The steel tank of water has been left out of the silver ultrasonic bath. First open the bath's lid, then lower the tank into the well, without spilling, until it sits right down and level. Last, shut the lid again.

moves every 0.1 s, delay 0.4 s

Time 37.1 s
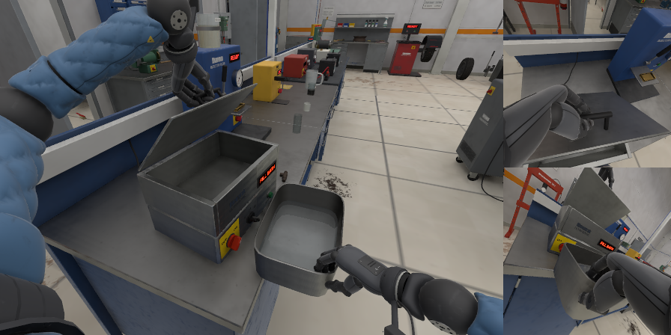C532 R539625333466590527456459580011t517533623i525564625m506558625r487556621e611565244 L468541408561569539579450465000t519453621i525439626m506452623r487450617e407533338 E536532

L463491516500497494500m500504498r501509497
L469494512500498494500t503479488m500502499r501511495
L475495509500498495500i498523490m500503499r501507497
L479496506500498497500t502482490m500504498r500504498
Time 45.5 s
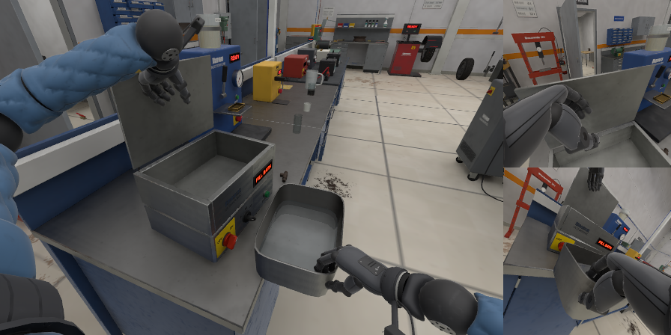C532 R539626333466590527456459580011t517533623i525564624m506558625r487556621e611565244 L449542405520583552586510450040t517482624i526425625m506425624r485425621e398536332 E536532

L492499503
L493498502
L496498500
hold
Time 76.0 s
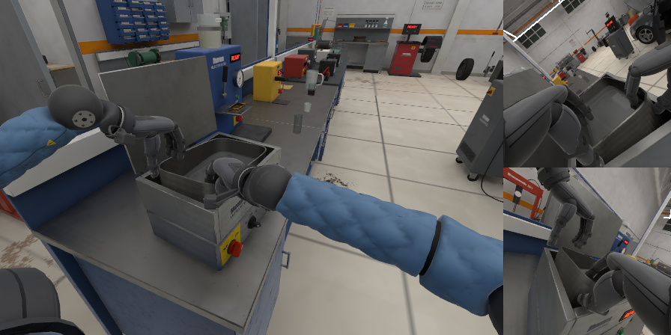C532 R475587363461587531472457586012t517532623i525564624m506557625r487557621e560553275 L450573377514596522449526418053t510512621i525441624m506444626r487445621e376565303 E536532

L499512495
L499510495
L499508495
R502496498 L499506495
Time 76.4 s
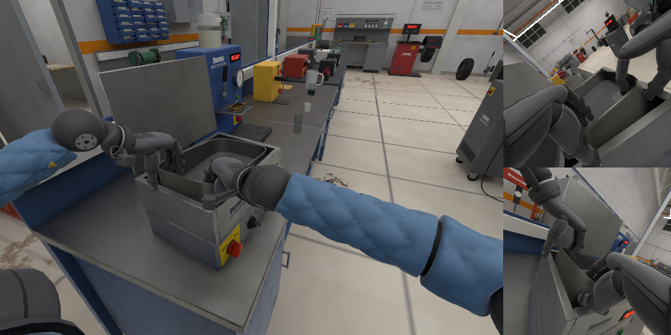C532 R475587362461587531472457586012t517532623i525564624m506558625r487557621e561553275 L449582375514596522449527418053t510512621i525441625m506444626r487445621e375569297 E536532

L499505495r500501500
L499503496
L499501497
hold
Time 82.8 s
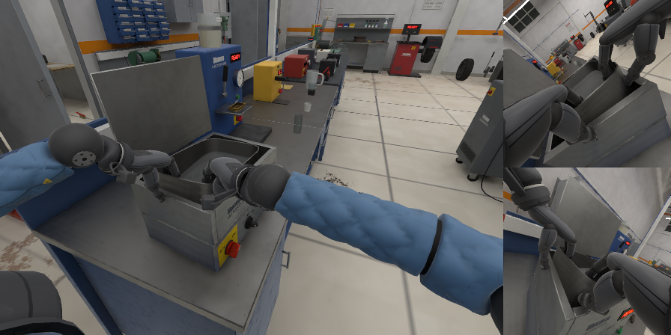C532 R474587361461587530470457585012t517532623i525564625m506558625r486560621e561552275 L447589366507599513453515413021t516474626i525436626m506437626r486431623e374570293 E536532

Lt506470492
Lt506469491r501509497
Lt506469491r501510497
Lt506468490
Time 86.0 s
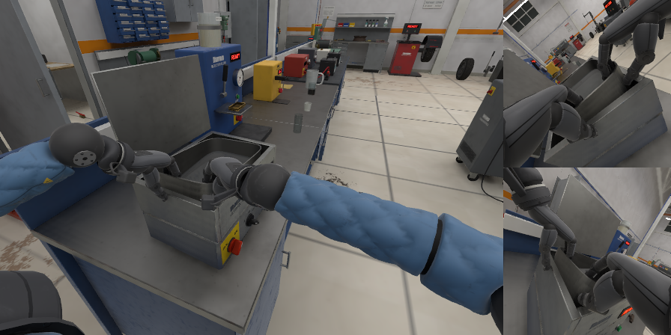C532 R475587361462587530470457585012t517533623i525564624m506558625r486560621e561552275 L447589366507599513453515413019t518469626i525433627m506434627r485428623e374570293 E536532

Lr502517495
Lr502517495
Lr502517495
Lr502517495
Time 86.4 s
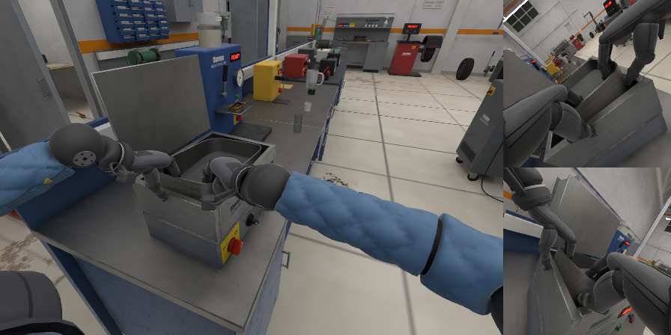C532 R474587361462587530470457585012t517533623i525564624m506558625r486560621e561552275 L447589366507599513453515413018t519469625i525433627m506434627r485428623e374570293 E536532

Lr502517495
Lr502517495
Lr502517494
Lr502518494
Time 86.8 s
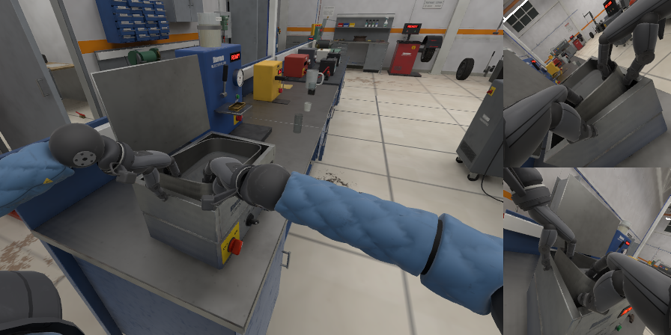C532 R475587361462587530470457585012t517533623i525564624m506558625r486560621e561552275 L447589366507599513453515413018t519469625i525433627m506434627r485428623e374570293 E536532

Lt504469488r502518494
Lr502518494
Rt502512496i501503500m500505500r499508500 Lr502518494
Rt499492500i501506499m500507499r499506499 Lr502518494
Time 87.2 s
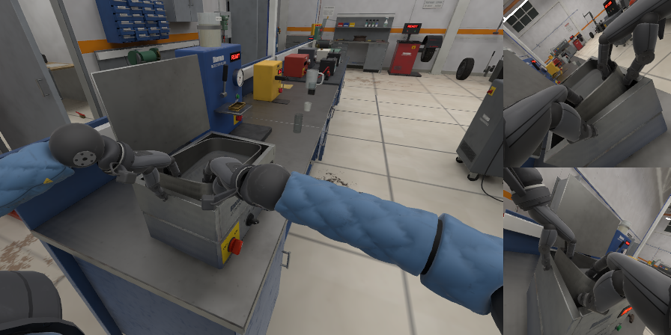C532 R475587361462587530470457585012t517533623i525564624m506558625r486560621e561552275 L447589366507599513453515413018t519469625i525433627m506434627r485428623e374570292 E536532

Rt498488499i501506499m500507499r499506499 Li498514496r502518494
Rt497485500i501506499m500507499r499506498 Lr502518494
R500504497t498491500i501508500m500509500r499507499 Lr502518494
R500505497499501500500t498494502i500504501m500507501r499509500 Lr502518494
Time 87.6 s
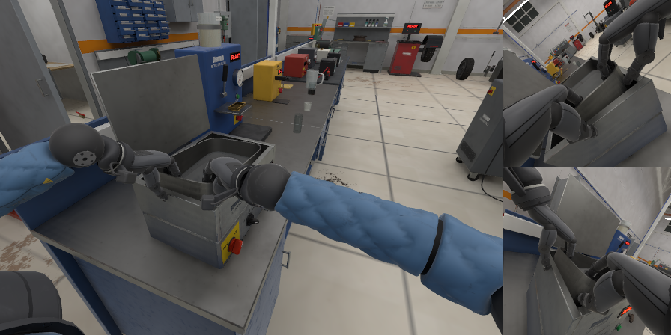C532 R475586361462587531471457585015t517533623i525567625m506561625r486564621e561552275 L447589366507599513453515413018t519468625i525433627m506434627r485429623e374570292 E536532

Rt499499503i500501501 Lr502518494
Rm500500501r500501501 Lr502518494
Rt499498502i500499500r500498501 Lr502518494
Ri500499500r500497501 Lr502518494
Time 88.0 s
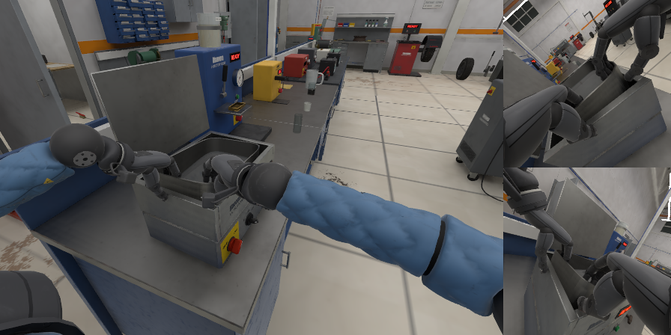C532 R475585362461586532472456585030t516527621i526575624m506571624r485573619e561553275 L447590366507599513453515413018t518468625i525432627m506434627r485429623e373570293 E536532

R501504496 Lr502518494
Lr502518494
Lr502518494
Lt506470489r502518494
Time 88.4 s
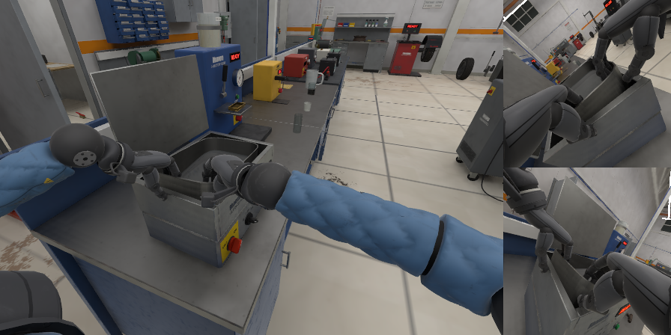C532 R475585362461586532473456586027t517531624i526575624m506573626r485575621e561553275 L446590367507599513453514413019t517468625i525431627m506433627r485429623e373570293 E536532

Lr502518494
Li498516496r502518494
Lr502518494
Rr500499500 Lt506471489r502518494
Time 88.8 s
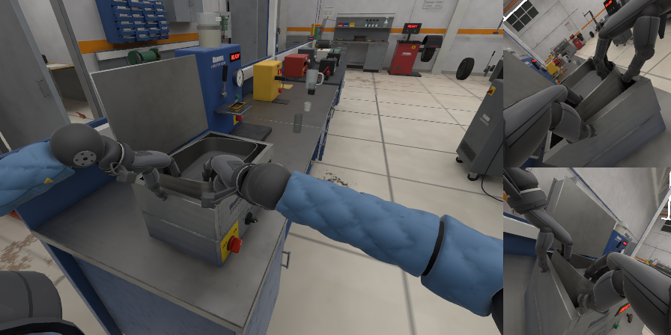C532 R475585362461586532473456586025t517532624i526575624m506572626r485574621e561553275 L446590367507599512453514413019t517467625i525431627m506433627r485429623e373570293 E536532

Lr502518494
Rr500498500 Lr502518494
Lr502518494
Lr502518494
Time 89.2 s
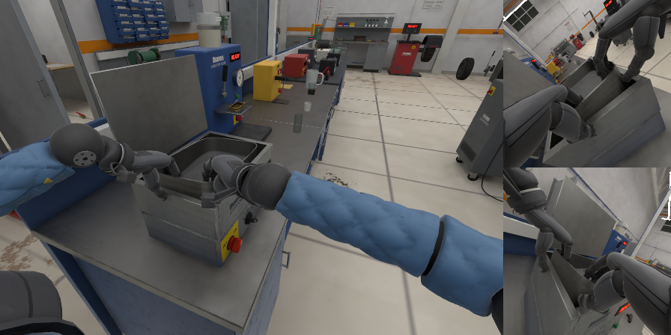C532 R475585362461586532473456586025t516532624i526575624m506572626r485574621e561553275 L446590366507599512453514413019t518468625i525431627m506434627r485429623e373570293 E536532

Lr502518494
Rr500500499 Lr502518494
Lr502518494
Rr500501500 Lr502518494
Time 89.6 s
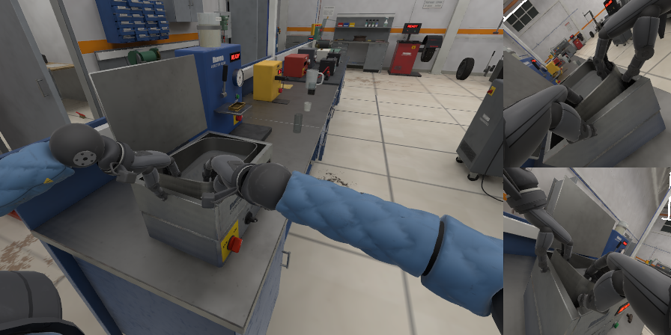C532 R475585362461586532473456586025t516532624i526575624m506572626r485573621e561553275 L446590366507599513453514413019t518468625i525431627m506434627r485429623e373570293 E536532

Rr500501500 Lr502518494
Rr500501501 Lr502518494
Lr502518494
R501503496r500500501 Li498517495r502518494
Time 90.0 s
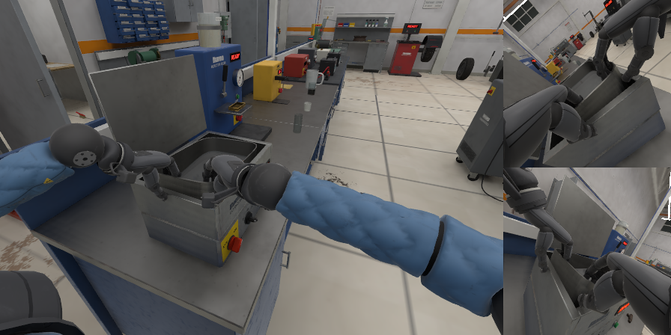C532 R475585362461586532473456586025t516532624i526575624m506572626r485574621e561553275 L446590366507599513453514413019t518468625i525431627m506434627r485429623e373570293 E536532

Rr500499500 Li498517495r502518494
Rr500497500 Li498517495r502518494
Rr500496499 Li498516495r502518494
Rr500496499 Li498516495r502518494
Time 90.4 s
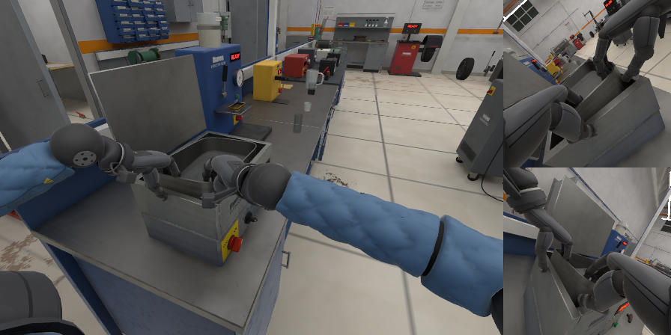C532 R475585362461586532473456586025t517532624i526575624m506572626r485575622e561553275 L446590366507599513453514413019t518468625i525431627m506434627r485429623e373570293 E536532

Rr500497498 Lt505471489i498516495r502518494
Li498516496r502518494
Rr500499499 Li498516496r502518494
Rr500501500 Li498516496r502518494
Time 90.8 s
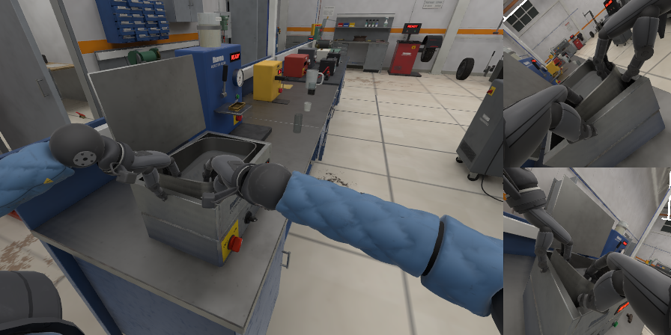C532 R475585362461586532473456586025t517532624i526575624m506572626r485573621e561553275 L446590366507599513453514413018t519468625i525431627m506434627r485430623e373570293 E536532

Rr500502501 Li498516495r502518494
Rr500503502 Li498516495r502518494
Rr500502502 Li498517495r502518494
Rr500500501 Lr502518494
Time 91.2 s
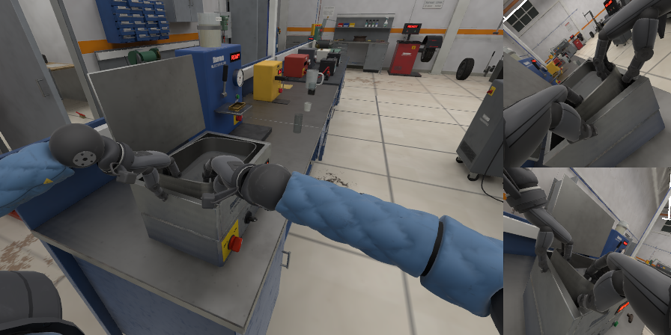C532 R475586362461586532473456586026t517531624i526575624m506572626r485572620e561553275 L446590366507599513453515413018t519468625i525431627m506434627r485430623e374570293 E536532

Rr500499499 Li498517496r502517494
Rr500498499 Lt505472489r502517494
Lr502517494
Li498517495r502518494
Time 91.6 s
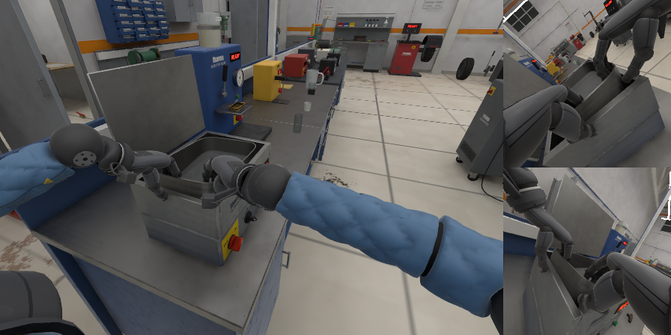C532 R475586362461586532473456586026t517531624i526575624m506572626r485576622e561553275 L446590366507599513453515413018t519468625i525431626m506434627r485430623e373570292 E536532

Rr500499499 Li498517495r502518494
Rr500498499 Lt504473490i498517495r502518494
Li498517495r502518494
Li498516495r502518494
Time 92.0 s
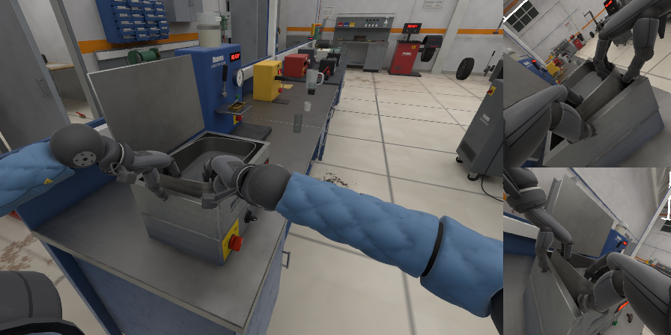C532 R475586362461586532473456586026t517531624i526575624m506572626r485574621e561553275 L446590366507599513453515413018t519467625i525431627m506434627r485430623e373570292 E536532

Rr500499500 Li498516495m500514493r502517494
Rr500500501 Lt503473490i498516495r502517494
Li498516496r502517494
Rr500500501 Li498516496r502517494
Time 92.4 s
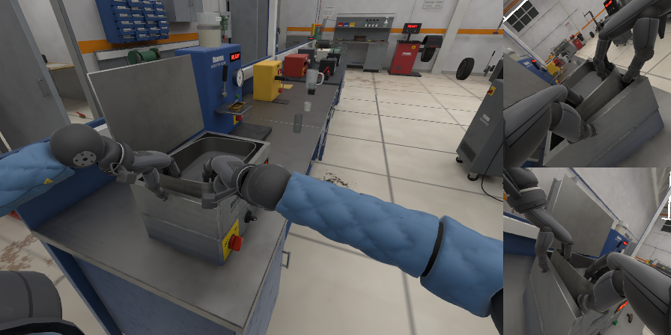C532 R475586362461586532473456586026t517531624i526575624m506572626r485573621e561553275 L446590366507599513453515413018t519467625i525431627m506434627r485430623e373570292 E536532

R502501496 Li498516496r502517494
R502498494 Li498517495r502517494
R502493493r500500499 Li498517495r502517494
R503486493r500500498 L502497495i498517495r502517494
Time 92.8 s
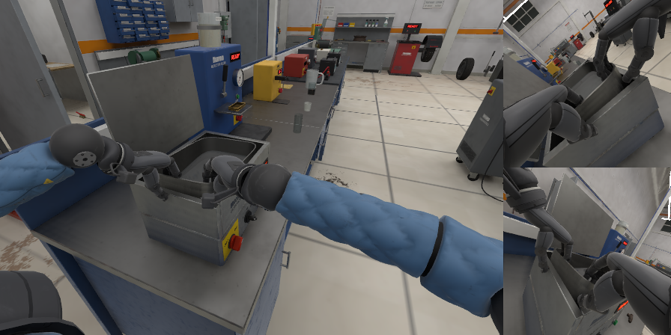C532 R475586362461586532473456586026t517531624i526575624m506572626r485574622e561553275 L446590366507599513453515413018t519467625i525431627m506434626r485430623e373570292 E536532

R503482492 L502499495i498516496r502517494
R505478490500500500500i500499500r500497498 L502502495t503474491i498516496r502517494
R508476488m500501500r500499500 L502505497i498516496m500514494r502516494
R515477479m500501499r500501501 L501507497t504473491i498516496r502515494e501506496
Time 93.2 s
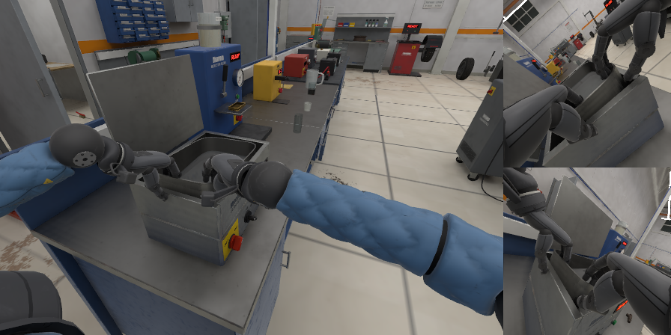C532 R475584361461586532473456586030t516528624i526576625m506573626r485575622e562552275 L446590366507599513453515413018t519467625i525432626m506434626r485431623e373570292 E536532

R521479469m500502499 L501509497t504474491i498515496r502514495
R525481464500501499500e536486488 L502511498t503474491i498515496r502514495
R526484461500501497500e535474485 L502512498t503472490i498514496r502513496
R526488459500503495500e531474484 L501510497t502473491i498513496r502511496
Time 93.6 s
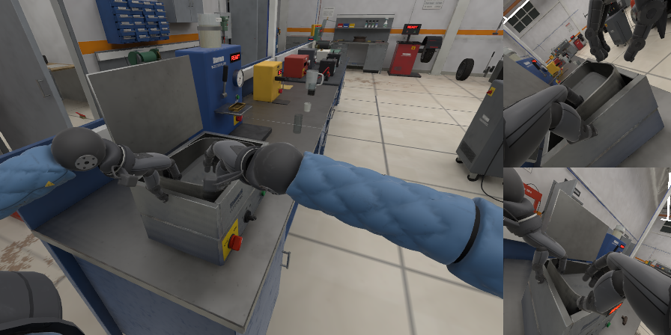C532 R478574358461586532473456586030t516527625i526574625m506573626r485573620e566547275 L447591367507599513453515413017t519468625i525433626m506436626r486433622e373570293 E536532

R526493459501505493500e528482484 L501511497i498513496r502510496
R525498458501506491500e522486486 L501511497i498513496r502510496
R524501459501507490500e518485487 L501511497t502473491i498513496r502510497
R522502462501507490500e512484489 L501512497t504468487i499511497m500510496r500503499
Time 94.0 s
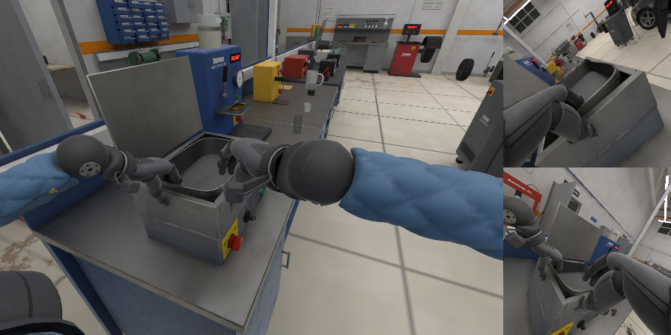C532 R489566343464587534473456586031t516527625i526574625m506575625r485575621e581541270 L446594368507599514453516413016t519468625i525435626m506437625r486436621e373572292 E536532

R519503467501507491500e507485492 L500512497e497495496
R514503476501505493500 L500513497i499511497e497495496
R508502486500503495500 L501513498m500512496e498497497
R504501494 L502512498e499498498
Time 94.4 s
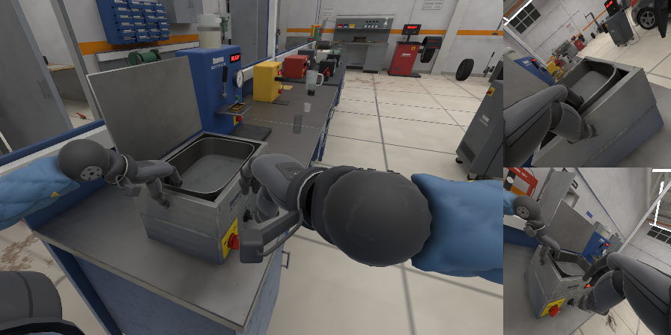C532 R500566326479590539476457587031t515527625i526574625m506575625r485575621e591533263 L446596368507599515453516413016t519469625i525435626m506437625r486436621e373572292 E536532

L501511498e499499498
R501499499500500500500 L501510497
hold
hold
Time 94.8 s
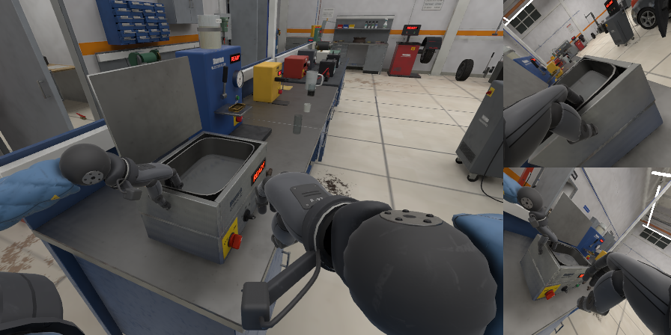C532 R505567317489591541478458588031t515527625i526574625m506575625r485575621e594529261 L446598368507599515454517413017t520467625i525432627m506434626r486433622e372570291 E536532

hold
R500499498
hold
L502506495
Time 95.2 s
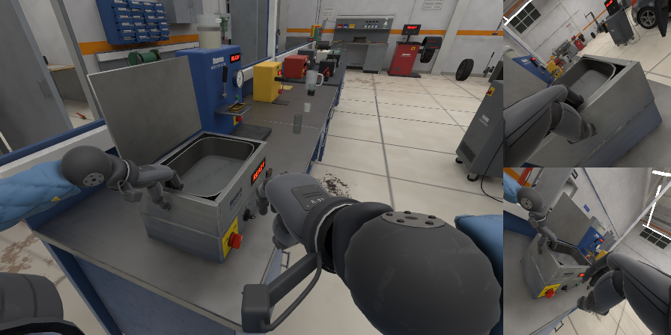C532 R506567317490591541478458588031t515527625i526574625m506575625r485575621e594528261 L446599368507599515454516413017t520466624i525431627m506433627r486432622e372570291 E536532

hold
hold
hold
hold
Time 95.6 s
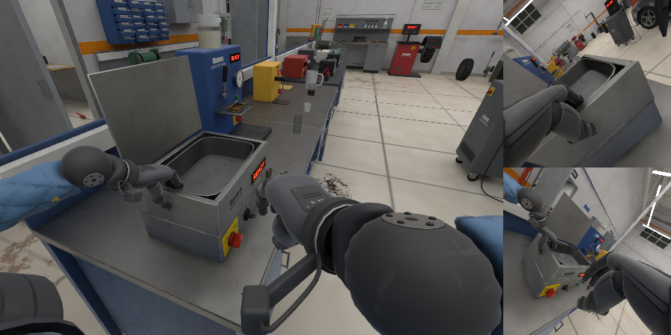C532 R506567317490591541478458588031t515527625i526574625m506575625r485575621e594528260 L446599368507599515454517413018t520465624i526430627m506432627r485431622e372570290 E536532

hold
L501506493
hold
hold
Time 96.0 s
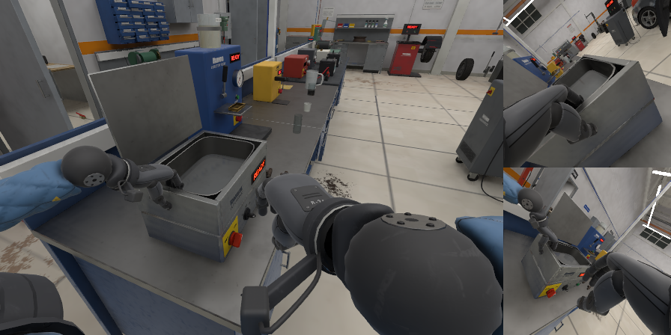C532 R505567317490591541478458588031t515527625i526574625m506575625r485575621e594528260 L446599369507599515454517413018t520465624i526429627m506432627r485430622e372570290 E536532

hold
hold
hold
L501508493t503472488
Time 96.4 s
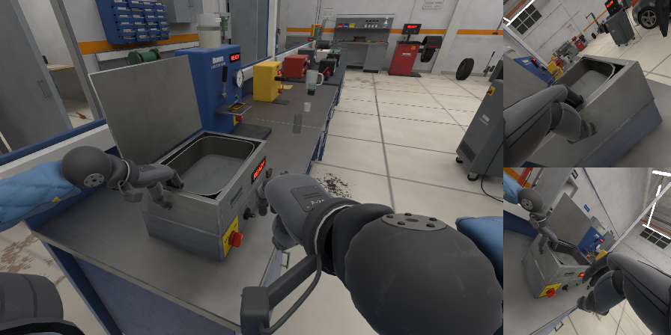C532 R505567316490591541478458588031t515527625i526574625m506575625r485575621e594528260 L446599369507598516454517413018t520464624i526429627m506432627r485430622e372570290 E536532

L501510492
L501512492
L501513493e498495499
hold
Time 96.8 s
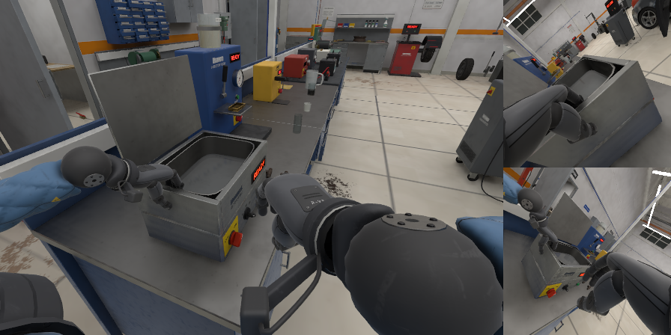C532 R505567316490591541478458588031t515527625i526574625m506575625r485575621e594528260 L446599369507598516454518413017t520464624i526429627m506431627r485430622e372570290 E536532

R500499499 L500513492
hold
hold
Lt503477490i499513498m500513496r501506499
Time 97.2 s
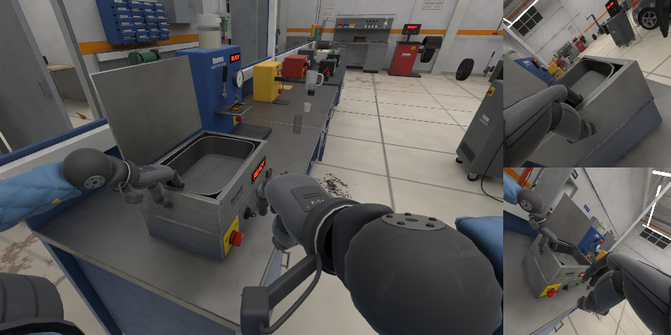C532 R505567317490591541478458588031t515527625i526574625m506575625r485575621e594528260 L446599369508598517454519413017t520463624i526428627m506431627r485429622e372569290 E536532

Lt496511499i500498500m500492500r499492500
Lt495519500i501494500m500491499r499490500
Lt495525502i501494500m500492499r499490500
Lt496525500m500491500r499492500
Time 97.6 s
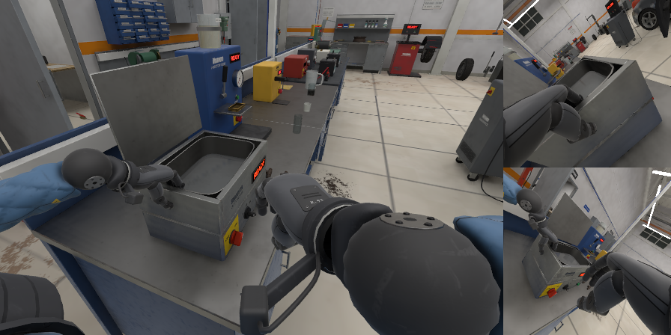C532 R505567317490591541478458588031t515527625i526574625m506575625r485575621e593528260 L446599369508598517454519413017t520462623i526427627m506430627r485429622e371568290 E536532

Lt498514499i500504500m500497501r500499500
Lt499505499i499512500m500502501r500503500
hold
Lt500498500m500503500
